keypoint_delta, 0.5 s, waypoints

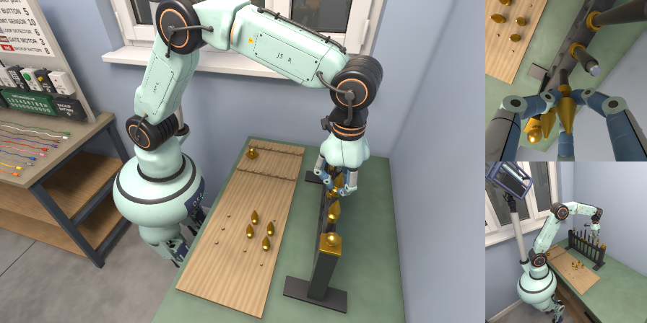R 198 461 420, 6 100 -1, 95 -6 -31, 11, tips 0 -14 145, 12 7 146, -12 7 146. Base. Camera 787, -3 67 74, 100 5 0

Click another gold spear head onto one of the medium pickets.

R501502499481501507515499496t500488501i511507501m489507501 B500500500
